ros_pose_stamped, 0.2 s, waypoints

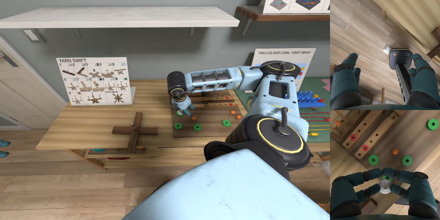R 356 -349 131, 4 -36 -93, -99 -14 1, 0, tips 19 -13 107, 19 3 110, -19 17 109, -19 -17 109. L 468 312 283, 0 0 -100, 0 -100 0, 112, tips 19 66 131, 19 -66 131, -19 -66 131, -19 66 131. Base. Head -37 51. Camera 114 -46 584, 51 -38 -77, -60 -80 0
right_pose: {position: {x: 0.3565, y: -0.3486, z: 0.1312}, orientation: {x: 0.742, y: -0.645, z: 0.137, w: 0.124}}
right_gripper: {position: 0.0000}
right_thumb: {thumb_x: 0.0186, thumb_y: -0.0129, thumb_z: 0.1073}
right_index: {index_x: 0.0186, index_y: 0.0029, index_z: 0.1103}
right_middle: {middle_x: -0.0186, middle_y: 0.0173, middle_z: 0.1091}
right_ring: {ring_x: -0.0186, ring_y: -0.0170, ring_z: 0.1090}
left_pose: {position: {x: 0.4675, y: 0.3123, z: 0.2827}, orientation: {x: -1.000, y: 0.000, z: 0.001, w: 0.001}}
left_gripper: {position: 0.1117}
left_thumb: {thumb_x: 0.0186, thumb_y: 0.0661, thumb_z: 0.1310}
left_index: {index_x: 0.0186, index_y: -0.0661, index_z: 0.1310}
left_middle: {middle_x: -0.0186, middle_y: -0.0661, middle_z: 0.1310}
left_ring: {ring_x: -0.0186, ring_y: 0.0661, ring_z: 0.1310}
base: {forward: 0.0000, left: 0.0000, turn_left: 0.000}
head: {pan: -0.639, tilt: 0.885}

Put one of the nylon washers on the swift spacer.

right_pose: {position: {x: 0.3981, y: -0.2932, z: 0.1377}, orientation: {x: 0.808, y: -0.561, z: 0.149, w: 0.104}}
right_gripper: {position: 0.0003}
right_thumb: {thumb_x: 0.0186, thumb_y: -0.0135, thumb_z: 0.1071}
right_index: {index_x: 0.0186, index_y: 0.0036, index_z: 0.1099}
right_middle: {middle_x: -0.0186, middle_y: 0.0148, middle_z: 0.1079}
right_ring: {ring_x: -0.0186, ring_y: -0.0145, ring_z: 0.1078}
left_pose: {position: {x: 0.4675, y: 0.3126, z: 0.2825}, orientation: {x: -1.000, y: 0.000, z: 0.001, w: 0.000}}
base: {forward: -0.0001, left: -0.0001, turn_left: 0.000}
